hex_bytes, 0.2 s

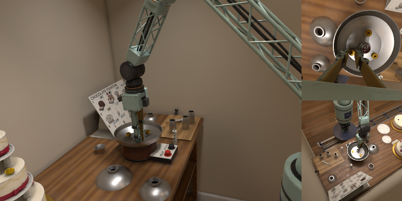R -95 540 1004, 0 100 0, 34 0 94, 25. Camera 665, -2 33 94, 100 7 0

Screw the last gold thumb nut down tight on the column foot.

800800800800800800C5A
